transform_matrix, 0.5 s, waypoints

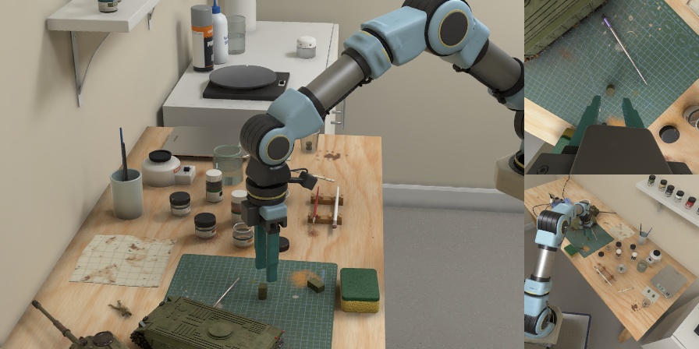R 803 -241 61, 1 0 -100, -23 -97 0, 35. Camera 1531 694 822, -55 -71 -44, -79 61 -1
matrix: 0.973 -0.232 0.011 0.803 -0.232 -0.973 0.001 -0.241 0.011 -0.004 -1.000 0.061; gripper: 0.035

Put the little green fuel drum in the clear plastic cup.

matrix: 0.973 -0.232 0.012 0.811 -0.232 -0.973 -0.006 -0.239 0.013 0.003 -1.000 0.038
